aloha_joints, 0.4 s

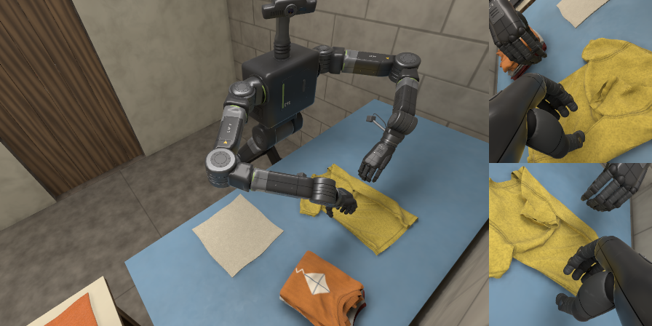R joints 78 52 -88 92 112 -58 -60, 465 -183 916, 5 0 -100, 1 100 0, 28, tips 15 25 124, 21 69 125, 4 69 125, -12 70 122, -28 72 109. L joints 89 34 -100 96 109 -50 -36, 435 40 931, -4 4 -100, -2 100 4, 29, tips 15 -25 124, 21 -69 126, 4 -69 125, -12 -69 121, -28 -72 109. Torso joints 324. Base. Camera 756 -721 1712, -61 39 -69, 61 79 -9
[1.555, 0.591, -1.752, 1.670, 1.899, -0.871, -0.623, 0.30, 0.015, -0.025, 0.124, 0.021, -0.069, 0.126, 0.004, -0.069, 0.125, -0.012, -0.069, 0.121, -0.028, -0.072, 0.109, 1.363, 0.906, -1.530, 1.612, 1.950, -1.010, -1.053, 0.30, 0.015, 0.025, 0.124, 0.021, 0.069, 0.125, 0.004, 0.069, 0.125, -0.012, 0.070, 0.122, -0.028, 0.072, 0.109, 0.324, 0.000, 0.000, 0.000]

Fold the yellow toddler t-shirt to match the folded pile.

[1.611, 0.603, -1.820, 1.833, 1.825, -0.829, -0.416, 0.30, 0.015, -0.025, 0.125, 0.021, -0.068, 0.126, 0.004, -0.069, 0.125, -0.012, -0.069, 0.121, -0.028, -0.072, 0.109, 1.354, 0.844, -1.507, 1.498, 1.961, -1.016, -1.103, 0.30, 0.015, 0.026, 0.124, 0.021, 0.069, 0.125, 0.004, 0.069, 0.125, -0.012, 0.070, 0.122, -0.028, 0.072, 0.109, 0.324, 0.000, 0.000, 0.000]
